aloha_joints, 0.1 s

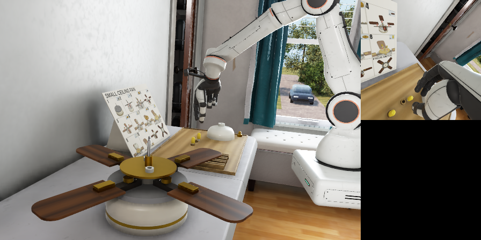R joints 28 15 111 -58 45 72, 536 -349 124, 0 2 -100, 20 -98 -2, 26, tips 21 43 176, 34 89 178, 9 90 178, -14 57 94, -30 55 84. Torso joints 417. Base. Camera 497 1046 432, 9 -97 -23, -99 -10 5
[0.486, 0.264, 1.937, -1.012, 0.787, 1.254, 0.19, 0.021, 0.043, 0.176, 0.034, 0.089, 0.178, 0.009, 0.090, 0.178, -0.014, 0.057, 0.094, -0.030, 0.055, 0.084, 0.417, 0.000, 0.000, 0.000]

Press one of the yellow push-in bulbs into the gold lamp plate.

[0.499, 0.314, 1.946, -1.074, 0.742, 1.362, 0.19, 0.021, 0.042, 0.176, 0.034, 0.089, 0.178, 0.009, 0.090, 0.178, -0.014, 0.057, 0.094, -0.030, 0.055, 0.084, 0.417, 0.000, 0.000, 0.000]
